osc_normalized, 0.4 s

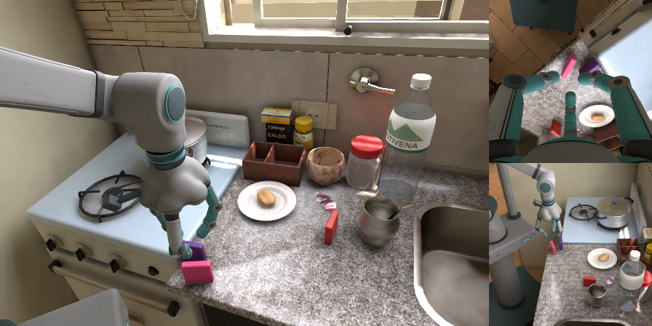R 302 213 131, 0 -1 -100, 39 92 -1, 37, tips 0 -33 178, 22 13 177, -22 13 177. Camera 267 -251 608, 27 77 -58, 92 -39 -9

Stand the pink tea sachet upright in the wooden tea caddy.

[0.000, 0.000, -0.135, 0.002, -0.002, -0.009, 0.65, 0.000, -0.010, 0.012, 0.042, 0.020, 0.021, -0.042, 0.020, 0.021]
